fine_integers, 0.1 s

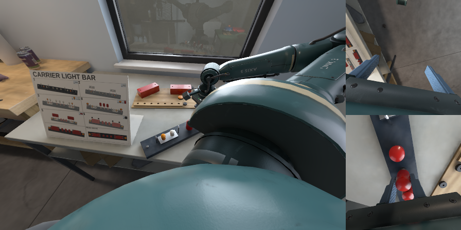R 214 -444 78, 0 0 -100, 92 -38 0, 32. L 482 231 285, 0 0 -100, 0 100 0, 110. Base. Head -52 46. Camera 79 -63 474, 43 -55 -72, -78 -62 0
21424,-44377,7754,-26114,-17429,-7,3188,48223,23114,28531,1,-31415,7,11000,0,0,0,-8994,7999

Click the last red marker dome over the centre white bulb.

21422,-44376,5754,-26126,-17440,-16,2402,48225,23113,28529,1,-31414,5,11000,6,-5,1,-8990,7999
